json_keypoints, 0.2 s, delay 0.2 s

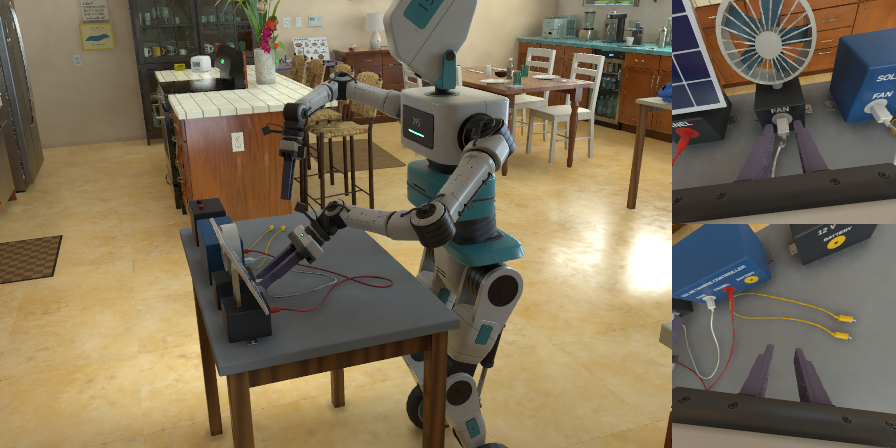R 478 -242 149, 23 24 -94, -38 -87 -31, 33. L 633 124 47, 81 0 -58, 0 -100 0, 33. Base. Camera 897 1615 736, -28 -90 -34, -95 31 -3
{"right": {"points": [450.6, -271.0, 262.7, 487.9, -219.0, 157.7, 467.5, -265.3, 141.1]}, "left": {"points": [535.0, 123.4, 116.6, 632.6, 97.1, 46.7, 632.5, 149.9, 46.6]}, "base": [0.0, 0.0, 0.000]}

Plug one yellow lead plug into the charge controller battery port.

{"right": {"points": [445.4, -264.1, 259.7, 491.1, -220.8, 154.2, 466.0, -265.0, 138.5]}, "left": {"points": [520.7, 124.5, 130.6, 618.3, 98.4, 60.7, 618.2, 151.1, 60.7]}, "base": [0.1, 0.0, 0.000]}
